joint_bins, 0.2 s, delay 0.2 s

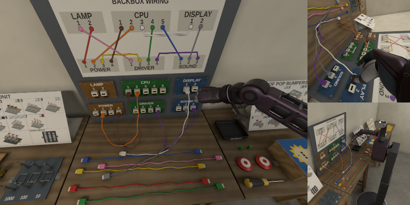R joints 61 74 -57 114 87 -44 -60, 518 -246 1160, 66 -12 -74, 16 99 -1, 17, tips 13 18 104, 13 60 105, 5 36 62, -9 34 56, -18 32 50. Torso joints 800. Base. Head -4 43. Camera 133 -10 1526, 73 -6 -68, -8 -100 0

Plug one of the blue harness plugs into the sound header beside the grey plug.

118 152 125 129 136 147 127 56 128 128 128 128 128 128 128 128 128 128 128 128 128 128 128 128 128 128 128 128 128
